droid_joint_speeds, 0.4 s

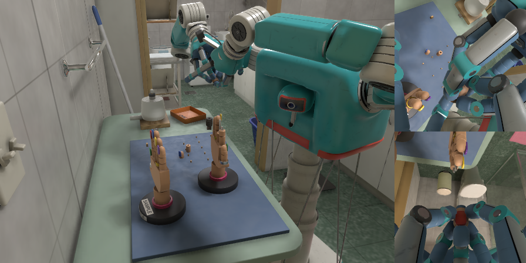R joints 91 47 -48 105 112 -71 -54, 400 -4 339, -1 68 -74, -71 51 48, 13, tips 0 -15 123, 17 0 123, 0 12 123, -11 0 123. L joints 105 58 -71 109 -52 49 -19, 399 -1 340, 0 -75 -66, 2 -66 75, 20, tips 0 15 123, 84 0 118, 0 -18 124, -83 0 118. Torso joints 390. Base. Camera 767 699 526, -37 -83 -41, -91 41 -1

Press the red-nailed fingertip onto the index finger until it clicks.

[0.00, 0.00, 0.00, 0.00, 0.00, 0.00, 0.00, 1.00, 0.000, 0.001, 0.001, 0.001, 0.000, -0.001, 0.000, 0.000, 0.001, -0.001, 0.000, 0.000, 0.00, 0.00, 0.00, 0.00, 0.00, 0.00, 0.00, 0.81, 0.000, 0.020, 0.006, 0.000, 0.000, 0.000, 0.000, -0.032, 0.011, 0.000, 0.000, 0.000, 0.000, 0.000, 0.000, 0.000]
